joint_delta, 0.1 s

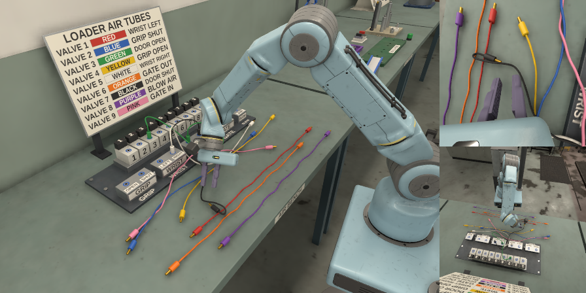R joints -18 38 -15 105 36 70 24, 537 176 893, -14 58 -80, 97 22 0, 19. Torso joints 470. Base. Camera 160 735 1472, 42 -71 -57, -87 -49 -3

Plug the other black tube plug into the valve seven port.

R472512490459427504514500 B500500500
